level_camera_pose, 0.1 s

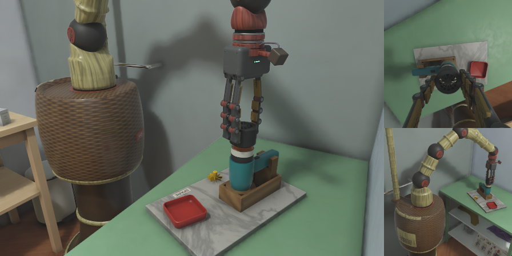R 112 228 575, 0 100 0, -82 0 -57, 58. Camera 432, -1 36 93, 100 2 0
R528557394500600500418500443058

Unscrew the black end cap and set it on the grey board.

R528557394500600500418500443049
